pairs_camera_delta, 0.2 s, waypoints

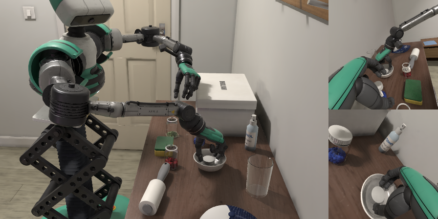R 151 158 1088, 2 91 42, 94 -16 31, 43, tips 16 17 125, 24 76 125, 6 76 125, -10 41 63, -21 39 57. L 64 -55 1229, -25 97 -7, -46 -6 88, 57, tips 15 -11 125, 23 -82 126, 6 -83 125, -10 -40 66, -21 -39 60. Camera 639, -1 -91 -41

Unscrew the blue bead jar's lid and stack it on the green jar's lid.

R: position x=-1 y=-18 z=-8 rotation rx=+2.8 ry=+5.9 rz=+0.5 grip=+17 thumb thumb_x=-1 thumb_y=-9 thumb_z=+0 index index_x=+0 index_y=+9 index_z=+0 middle middle_x=+0 middle_y=+10 middle_z=+0 ring ring_x=+0 ring_y=+0 ring_z=+1 little little_x=+0 little_y=+0 little_z=+2 | L: position x=+0 y=+0 z=+0 rotation rx=+0.0 ry=+0.3 rz=-0.1 thumb thumb_x=+0 thumb_y=+0 thumb_z=+0 index index_x=+0 index_y=+0 index_z=+0 ring ring_x=+0 ring_y=+0 ring_z=+0 little little_x=+0 little_y=+0 little_z=+0
